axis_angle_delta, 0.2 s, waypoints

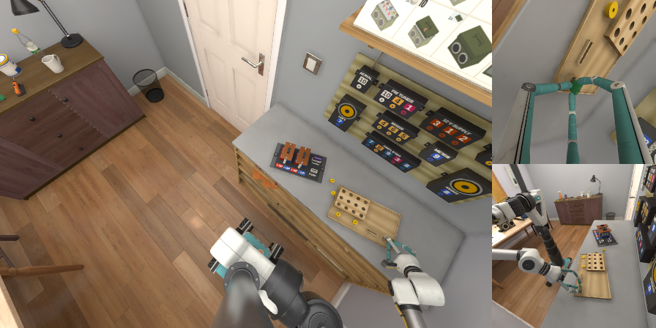R 506 -476 46, 61 13 -78, 78 10 62, 19, tips 0 -11 196, 18 4 198, -18 5 198. Base. Camera 46 26 1045, 31 26 -91, 63 -77 -1

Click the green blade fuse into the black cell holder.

position: 0.1 -0.1 0.0; rotation: 0.19 -0.98 0.12 2.0; gripper: 0.4; thumb: 0.0 0.0 0.0; index: -1.4 -0.2 -0.4; middle: 1.3 -0.2 -0.4
base: 0.0 0.0 0.0
